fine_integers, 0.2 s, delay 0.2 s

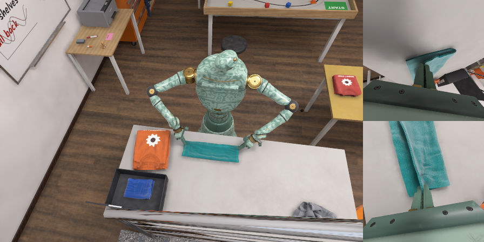R 452 -228 47, 37 43 -82, 91 2 42, 3. L 423 214 44, 33 -62 -72, 89 -4 45, 2. Base. Camera 1271 83 1766, -50 -19 -85, -21 97 -9
45191,-22821,4672,-19844,-22401,-9283,281,42292,21448,4421,18437,14992,-1855,235,0,0,0

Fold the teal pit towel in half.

43816,-22942,2942,-19832,-22572,-9680,0,40941,21464,2712,18512,14917,-1372,32,2,9,2
